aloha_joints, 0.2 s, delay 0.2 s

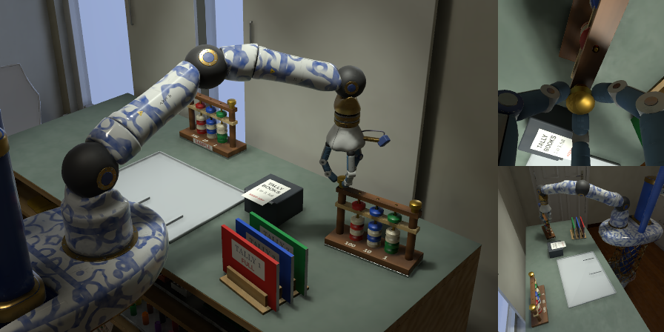R joints -3 63 -55 62 49 76 138, 618 -214 185, 0 1 -100, -100 5 0, 25, tips 0 -21 146, 17 11 145, -18 10 146. Torso joints 573. Base. Camera -573 -1082 1029, 62 62 -49, 70 -71 -1
[-0.056, 1.095, -0.952, 1.078, 0.850, 1.334, 2.415, 0.17, 0.000, -0.021, 0.146, 0.017, 0.011, 0.145, -0.018, 0.010, 0.146, 0.573, 0.000, 0.000, 0.000]

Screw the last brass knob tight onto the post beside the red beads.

[0.003, 1.041, -0.790, 1.068, 0.700, 1.281, 1.585, 0.25, 0.000, -0.026, 0.146, 0.023, 0.013, 0.146, -0.023, 0.014, 0.146, 0.573, 0.000, 0.000, 0.000]
